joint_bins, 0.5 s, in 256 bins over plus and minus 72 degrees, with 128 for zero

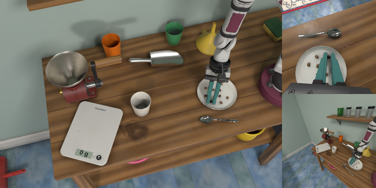R joints 67 36 139 -91 -28 -160, 190 -202 18, 38 13 -91, 33 -94 0, 10. Camera 779 -99 1040, -41 -29 -87, -52 86 -4

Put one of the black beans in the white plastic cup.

127 120 127 112 126 148 25
